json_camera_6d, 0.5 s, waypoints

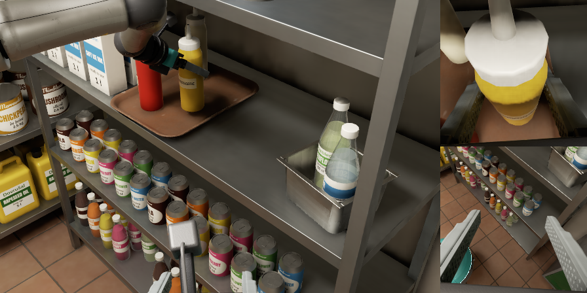R -16 153 551, 3 -1 100, 100 -2 -3, 80. L -65 -195 1230, 55 14 82, 73 38 -56, 60. Camera 693, 0 -81 -59
{"right": {"position": [-0.016, 0.153, 0.551], "rotation": [-0.017, -1.000, -0.014, 0.999, -0.016, -0.031], "gripper": 0.080}, "left": {"position": [-0.065, -0.195, 1.230], "rotation": [0.392, -0.913, -0.113, 0.735, 0.384, -0.559], "gripper": 0.060}}

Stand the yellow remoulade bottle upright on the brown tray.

{"right": {"position": [-0.016, 0.153, 0.551], "rotation": [-0.017, -1.000, -0.015, 0.999, -0.017, -0.031], "gripper": 0.080}, "left": {"position": [-0.066, -0.182, 1.240], "rotation": [0.392, -0.913, -0.113, 0.735, 0.385, -0.558], "gripper": 0.058}}
